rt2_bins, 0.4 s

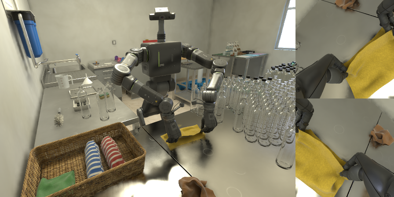R 475 -208 35, -42 5 -91, 90 10 -41, 0, tips 16 42 126, 22 50 126, 8 48 126, -12 47 122, -28 49 110. L 490 5 35, -43 1 -90, -88 22 42, 0, tips 14 -46 123, 21 -53 126, 3 -49 126, -12 -47 122, -28 -49 109. Base. Camera 1111 -641 604, -84 38 -38, 43 90 -4

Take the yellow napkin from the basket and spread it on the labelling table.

0 133 124 126 128 128 128 255 126 107 139 130 142 134 128 136 131 128 132 128 128 132 128 133 129 126 128 128 128 255 126 147 138 129 114 134 127 118 131 128 123 128 127 124 128 128 128 128
